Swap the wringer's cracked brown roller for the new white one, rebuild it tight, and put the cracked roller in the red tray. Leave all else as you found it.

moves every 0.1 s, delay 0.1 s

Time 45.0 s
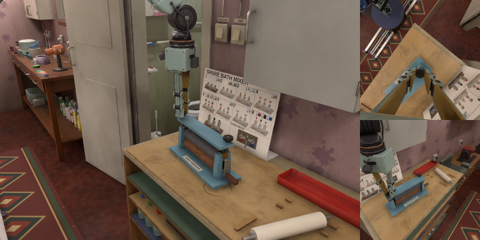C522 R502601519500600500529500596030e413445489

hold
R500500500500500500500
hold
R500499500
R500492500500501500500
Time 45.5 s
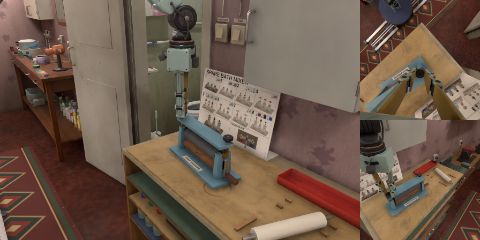C522 R502601519500600500525500597030e413445489

R500483500500502500500
R503472498500507500500
R507464495500513501500
R513465489500520501500
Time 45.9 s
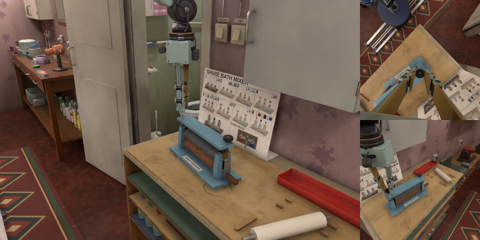C522 R503590518500600500535500594030e409441487

R519473484500526501500
R526486477500531500500
R531495471500535500500
R534503467500537500500
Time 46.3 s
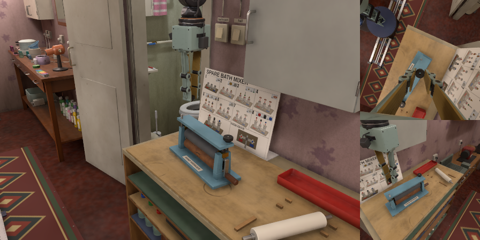C522 R511582510500600500567500574030e410441483

R535508465499538500500
R534512466499538499500
R534515468499538498500
R534520471499538498500
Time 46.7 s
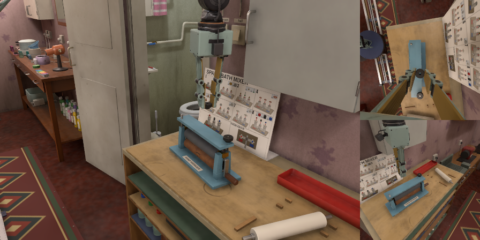C522 R528586494499600501598501520030e424452474

R535526475499538499500
R534531480499538499500
R532534485499538498500
R529538489499538498500
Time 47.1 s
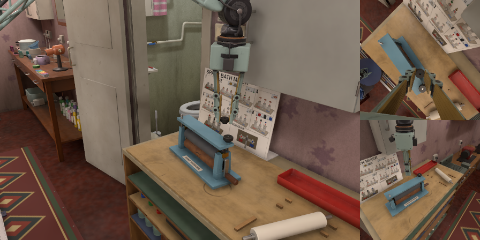C522 R542598485498600501593502463030e437466471

R526541493499538498500
R523545496499538498500
R519547498499537498500
R514549500499536498500
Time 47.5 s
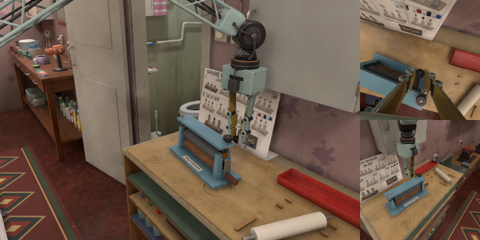C522 R552616483498600500559501419030e447482470

R510550501500534498500
R506546501500526498500
R502539501500518498500
R501527501500510498500
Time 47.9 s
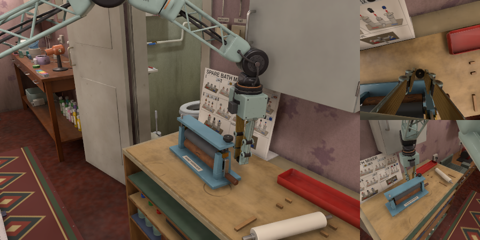C522 R555635483499600500522501403030e453494470

R500516501
R499506500
hold
R500500500
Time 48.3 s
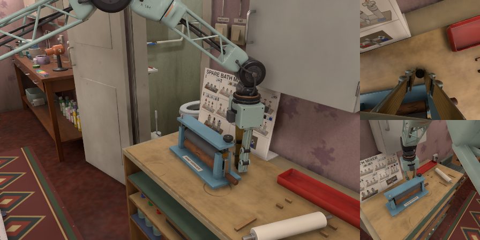C522 R555639483500600500519500402030e454495471

hold
R500500501500500500518
hold
R500500500
hold
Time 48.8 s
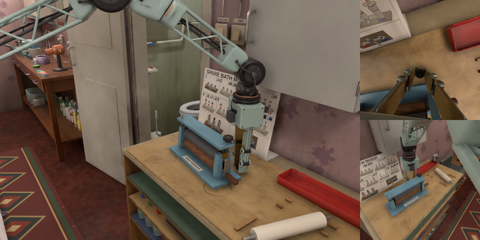C522 R555639483500600500519500402048e454495471

R500499500
R500490500
R500479500
R500463500500506500500
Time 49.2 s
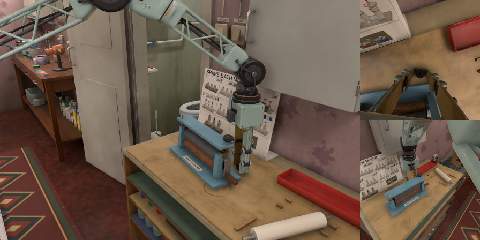C522 R555638483500600500519500402048e453494471

R500453500500513500500
R499449499500522501500
R498450499500530501500
R499452499500536501500
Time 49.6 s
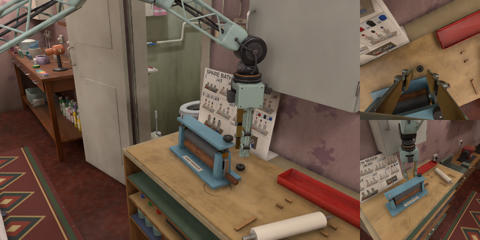C522 R555620483501600500501500400048e448484470

R497452498500538501500
R497453497500539501500
R496454496500539501500
R495454495500538501500
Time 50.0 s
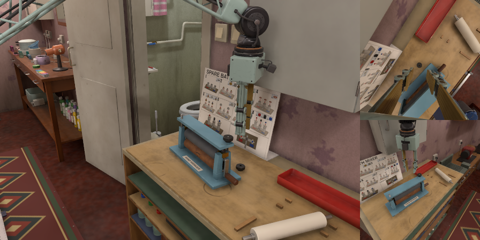C522 R554597482501600500442501419048e441472469

R494454493501538501500
R491455491501538501500
R489456490500538501500
R487460488500537501500
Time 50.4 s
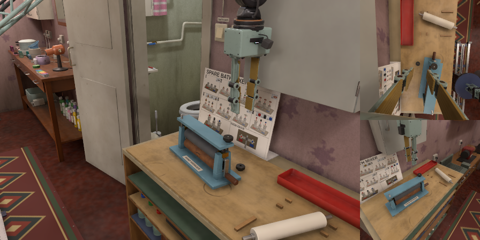C522 R551579479501600500410501457048e436465467

R485464485500535501500
R483476484500529501500
R484491486500523502500
R488509488500521502500
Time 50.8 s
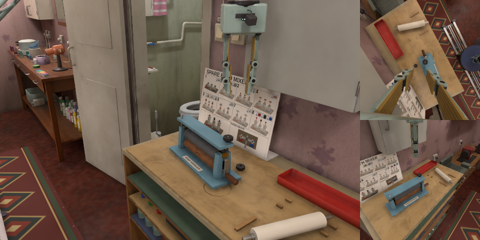C522 R544564473502600500401502511048e427454463

R490523490500524501500
R493535493500529501500
R495542495500534501500
R498547497500534500500
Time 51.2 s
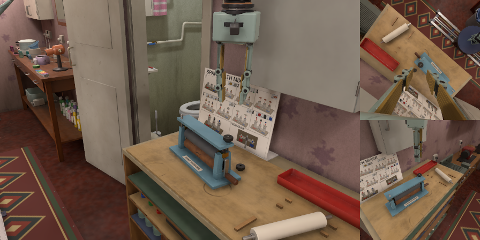C522 R540575469500600501413500548048e428455461

R498546499500530500500
R498538499499521500500
R499528499499513500500
R499514500500506499500
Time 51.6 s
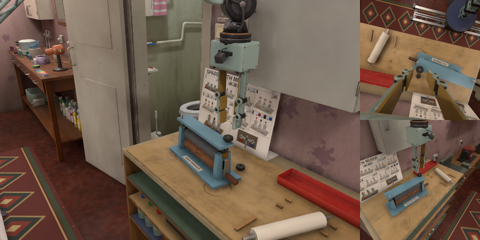C522 R539593468499600500438500578048e433460461

R500504501500502499500
hold
hold
R501505500
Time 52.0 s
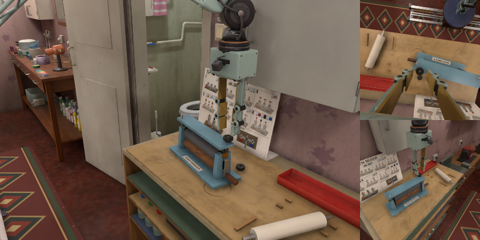C522 R539595468500600500441500580048e433460461

R501510500
R501515500
R500515500
R500513500
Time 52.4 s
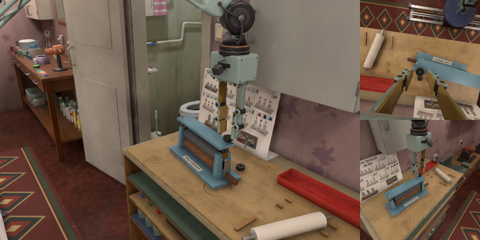C522 R540600468500600500440500580048e434463461

R500510500
R500504500
hold
hold
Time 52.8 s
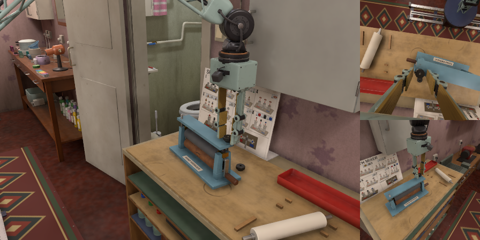C522 R540603468500600500440500580048e435464462

hold
R500500500500500500460
R500500500500500500460
R500500500500500500460
R500500500500500500463
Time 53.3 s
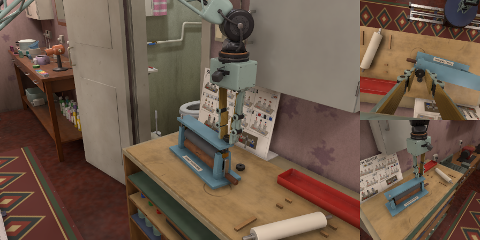C522 R540603468500600500440500580031e435463462

hold
hold
R500500500500491500500
R500500500500475500500
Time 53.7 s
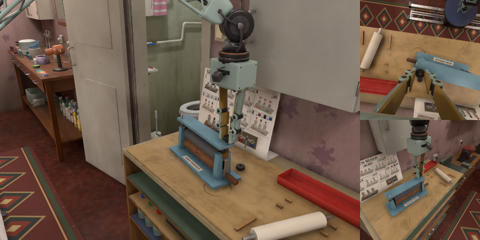C522 R540603468500600500439500580030e435463462

R500500500500463500500
R500499501500459500500
R500499500500458500500
R500499500500459500500
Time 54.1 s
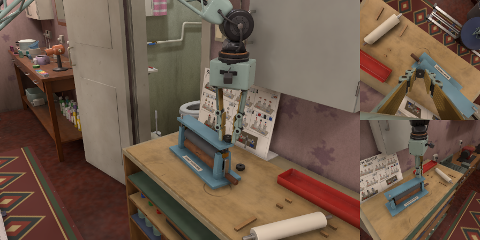C522 R540603468500600500405500530030e435463462

R500499500500460500500
R500499500500459500500
R500499500500459500500
R501499500500459500500
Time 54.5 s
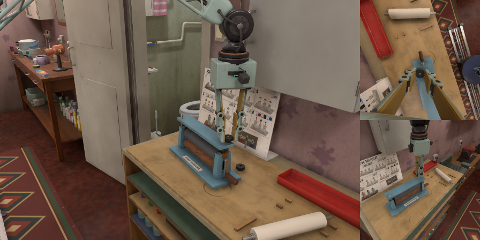C522 R539603468500600500405500470030e435463461

R501499500500460500500
R501499500500460500500
R501499501500460500500
R501499501500459500500
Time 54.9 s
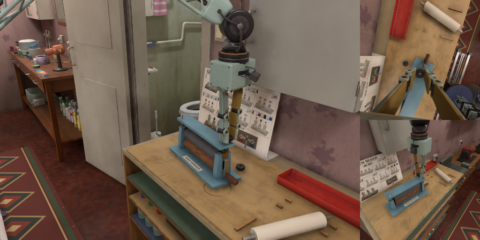C522 R539603468500600500438500421030e435463461

R501499501500459500500
R501499500500460500500
R501499500500460500500
R501499501500459500500
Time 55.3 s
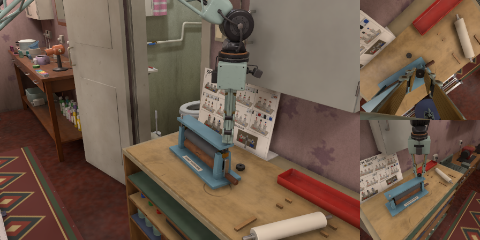C522 R539603468500600500494500400030e435463461

R501499501500459500500
R501499501500460500500
R501499501500460499500
R501499501500459499500
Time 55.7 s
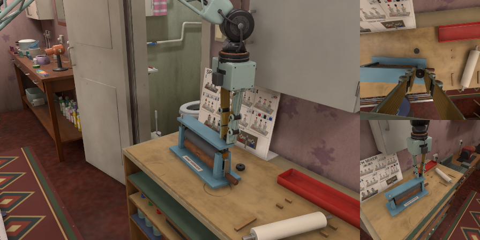C522 R539603468500600500546500411030e435464461

R501499501500459500500
R501499501500460500500
R501499501500460499500
R501499501500459499500
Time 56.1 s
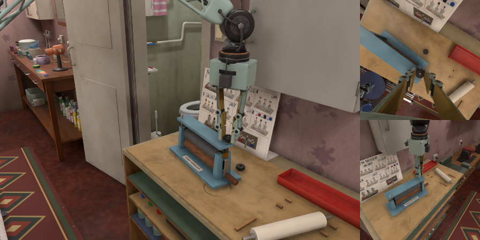C522 R539603468500600500592500460030e435463461

R501499501500459500500
R501499502500459499500
R500499502500460499500
R500499501500460500500
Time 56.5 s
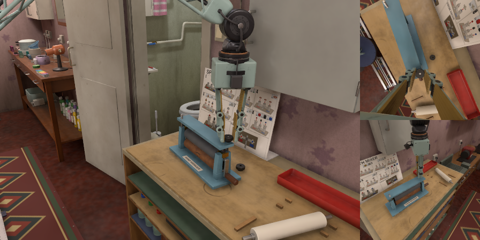C522 R539603468500600500599500512030e435463461

R500499501500459500500
R500499501500459500500
R500499501500460500500
R500499501501460500500
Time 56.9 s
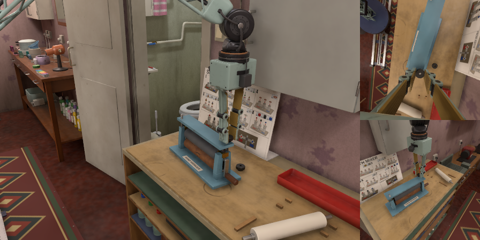C522 R540603468500600500574500567030e435463461

R500499501501471500500
R500499501500488500500
hold
hold
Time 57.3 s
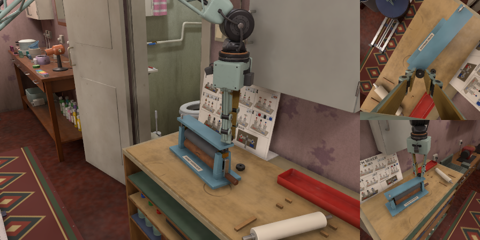C522 R540603468500600500548500588030e435464461

R500499501500500500512
hold
hold
hold
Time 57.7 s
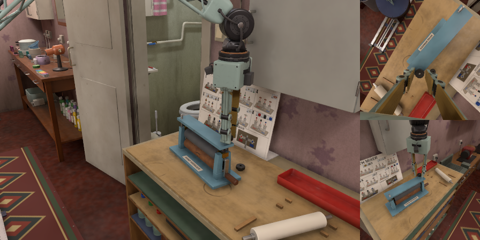C522 R540602468500600500548500588042e435463462

R500501500500506500500
R500501500501521500500
R500500500501534500500
R500500499500540500500
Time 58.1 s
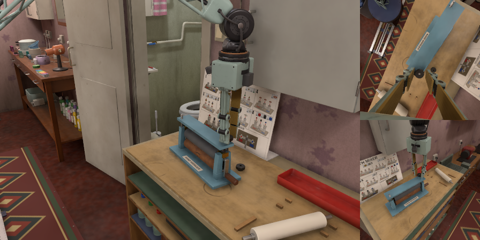C522 R540603468500600501570500571042e435463461

R500500500500541500500
R500500500500540500500
R500500500500540500500
R500500500500541500500
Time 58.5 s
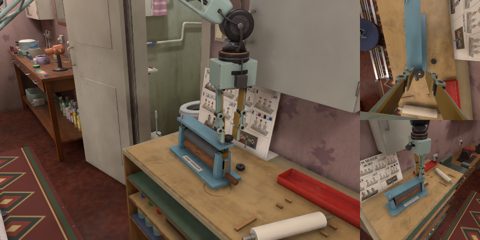C522 R540603468500600500598500518042e435463461

R500500500500541500500
R500500500500540500500
R500500501500540500500
R500500500500540500500
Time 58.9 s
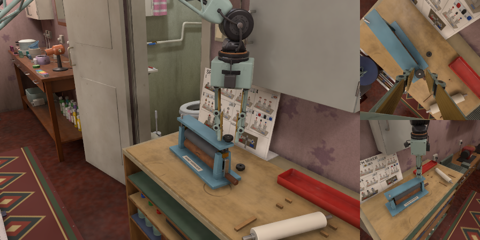C522 R540603468500600500591500459042e435463461

R500500500500541500500
R500500500500541500500
R500500500500541501500
R500500500500540500500
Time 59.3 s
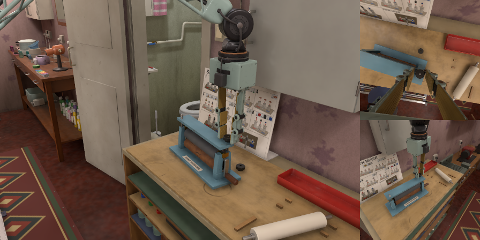C522 R540603468500600500551500414042e435463462

R500500500500540500500
R499500500501540500500
R500500500501540500500
R500500500500541500500
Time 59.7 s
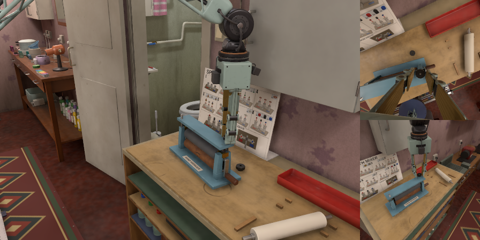C522 R539603468500600500500500400042e435463461

R500500500500540500500
R500500500500540500500
R500500500500540500500
R500500501500541500500
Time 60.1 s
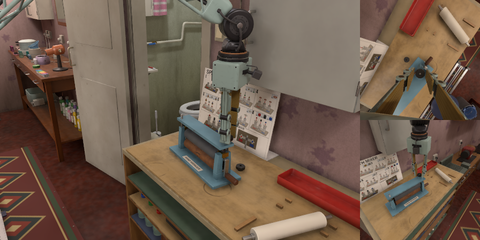C522 R540603468500600500437500422042e435463461

R500500500500541500500
R500500500500540500500
R500500500500540500500
R500500500500540500500
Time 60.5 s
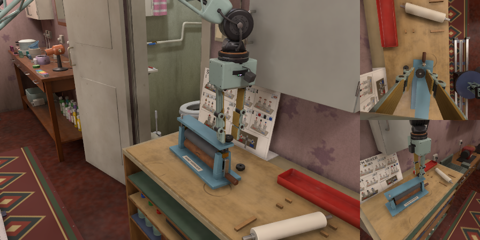C522 R539603468500600500404500472042e435463462

R500500500501541500500
R500500500501541500500
R500500499500540500500
R500500500500540500500
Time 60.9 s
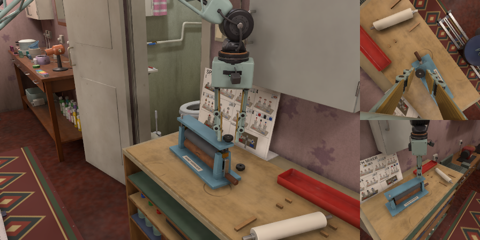C522 R539603468500600500405500532042e435463461

R500500500500540500500
R500500500500541500500
R500500500500533500500
R500500500500517500500
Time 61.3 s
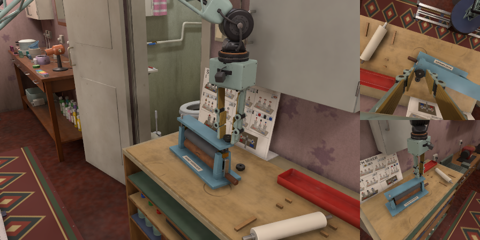C522 R539603468500600500437500578042e435463461

hold
hold
R500500500500499500460
R500500500500500500460
R500500500500500500460
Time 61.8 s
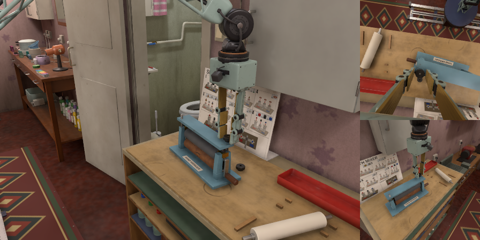C522 R539603468500600500441500580042e435463461

hold
R500500501500500500468
R500500501
R500500501500498500500
